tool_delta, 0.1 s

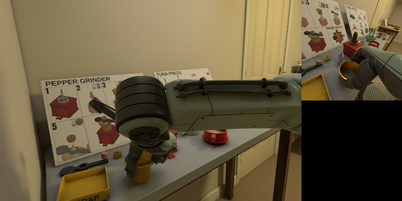R -38 247 391, -34 90 28, 57 -4 82, 54, tips 20 18 148, 31 95 150, 8 88 149, -13 52 67. Camera 1152, -1 20 98, 100 5 0

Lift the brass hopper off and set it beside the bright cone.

R497499505499497500485t501517498i499491499m501492498r500500500
